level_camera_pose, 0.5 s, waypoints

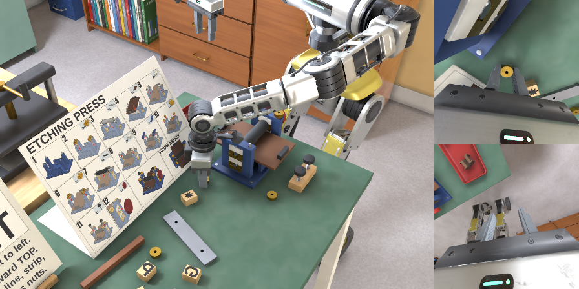R -34 719 1268, 0 100 0, -66 0 75, 48. L -33 906 849, 0 100 0, -8 0 -100, 24. Base. Camera 1761, 0 68 73, 100 0 0
R492680567500600500434500575048 L492726462500600500492500400024 B500500500

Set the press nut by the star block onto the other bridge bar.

L492718463500600500515500401000
